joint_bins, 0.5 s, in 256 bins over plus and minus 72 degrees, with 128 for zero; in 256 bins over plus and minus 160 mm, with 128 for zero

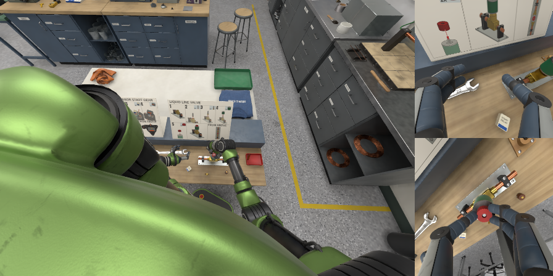R joints -44 8 79 27 -58 134, 395 147 930, -1 -2 -100, -14 -99 2, 18, tips 0 -19 145, 12 16 146, -12 16 146. L joints 74 -23 93 54 -105 -7, 318 345 931, 82 1 -58, 2 -100 0, 65, tips 0 42 145, 12 -41 147, -12 -40 146. Torso joints 832. Base. Head 29 63. Camera 87 32 1818, 40 22 -89, 48 -88 0

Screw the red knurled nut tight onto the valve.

132 131 124 147 115 92 53 128 114 132 128 141 131 128 141 131 128 128 128 128 128 128 133 128 128 128 128 128 128 128 128 128 128 128 128 128 128 128
